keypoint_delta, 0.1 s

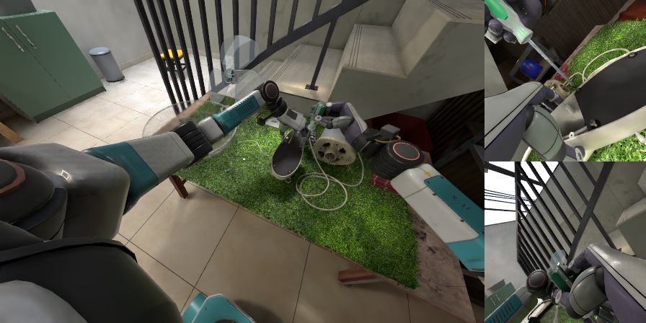R 209 270 407, -90 15 41, 36 -28 89, 8, tips 15 34 121, 21 59 122, 5 54 120, -12 56 118, -27 56 107. L 211 450 486, 23 97 8, -89 18 42, 70, tips 15 -7 122, 21 -96 121, 3 -89 123, -12 -87 119, -28 -88 105. Camera 544, 0 77 64, 100 0 0

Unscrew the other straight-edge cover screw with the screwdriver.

R493505481517489543517493525t500528486i499486496m500493496r500498499l500500500 L500501500513497494487502506t501486499i500505501m500507500r500502500l500500500
